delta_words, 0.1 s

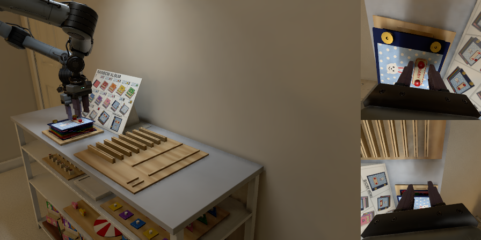R -437 391 1214, 0 100 0, -56 0 -83, 36. L -541 476 1390, 3 100 -3, 71 0 70, 40. Base. Camera 555, 0 34 94, 100 1 0

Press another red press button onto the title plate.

R left 6 up 7 near 11 ccw 2 open 15 L left 2 up 12 away 1 tipaway 0 close 1 B500500500
